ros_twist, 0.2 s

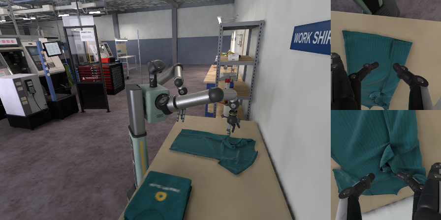R 549 -382 137, 0 0 -100, 90 43 0, 50, tips 0 -35 145, 23 101 131, 0 33 146, -23 103 129. L 277 -84 204, 0 0 -100, 63 78 0, 32, tips 0 25 145, 23 -101 131, 0 -24 147, -23 -103 129. Base. Camera -370 -1327 822, 34 87 -36, 93 -38 -3

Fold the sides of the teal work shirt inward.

right_twist: {linear: {x: 0.003, y: -0.034, z: -0.031}, angular: {x: 0.01, y: 0.01, z: 0.09}}
right_gripper: {position: 0.046}
right_thumb: {thumb_x: 0.000, thumb_y: 0.012, thumb_z: 0.002}
right_index: {index_x: 0.000, index_y: 0.000, index_z: 0.000}
right_middle: {middle_x: 0.000, middle_y: -0.018, middle_z: 0.000}
right_ring: {ring_x: 0.000, ring_y: -0.004, ring_z: 0.006}
left_twist: {linear: {x: 0.000, y: 0.000, z: 0.000}, angular: {x: 0.00, y: 0.00, z: 0.00}}
left_gripper: {position: 0.032}
left_thumb: {thumb_x: 0.000, thumb_y: 0.000, thumb_z: 0.000}
left_index: {index_x: 0.000, index_y: 0.000, index_z: 0.000}
left_middle: {middle_x: 0.000, middle_y: 0.000, middle_z: 0.000}
left_ring: {ring_x: 0.000, ring_y: 0.000, ring_z: 0.000}
cmd_vel: {linear: {x: 0.000, y: 0.000}, angular: {z: 0.00}}
